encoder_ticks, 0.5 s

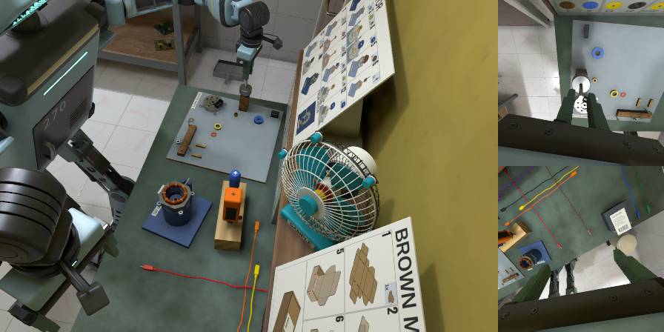R joints 150 52 -103 69 -74 116 -153, 499 -440 423, 0 0 -100, -16 -99 0, 110. L joints 105 62 -77 95 88 -98 28, 501 396 176, 0 0 -100, -8 -100 0, 22. Torso joints 454. Base. Camera 728 -528 943, -11 58 -81, 95 30 9
3752,2636,882,2829,1203,3365,309,110,3248,2755,1169,3127,3051,928,2363,22,454,0,0,2048

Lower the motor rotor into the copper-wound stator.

3752,2636,882,2829,1203,3365,309,110,3209,2760,1134,3132,3028,997,2363,22,454,0,0,2048
